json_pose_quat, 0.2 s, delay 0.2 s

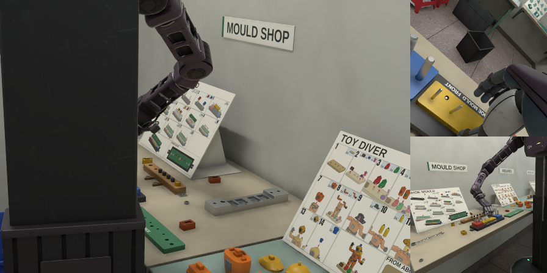R 410 -135 61, -1 1 -100, -25 97 1, 47, tips 12 9 105, 18 69 106, 4 69 105, -10 69 102, -23 71 92. Base. Camera -1138 18 594, 93 -25 -27, -25 -97 4
{"arm": {"position": [0.410, -0.135, 0.061], "rotation": [0.003, 0.127, -0.992, -0.007], "gripper": 0.047, "thumb": [0.012, 0.009, 0.105], "index": [0.018, 0.069, 0.106], "middle": [0.004, 0.069, 0.105], "ring": [-0.010, 0.069, 0.102], "little": [-0.023, 0.071, 0.092]}, "base": [0.000, 0.000, 0.000]}

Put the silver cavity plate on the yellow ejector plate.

{"arm": {"position": [0.420, -0.185, 0.090], "rotation": [-0.001, -0.071, -0.997, -0.004], "index": [0.017, 0.070, 0.106]}}
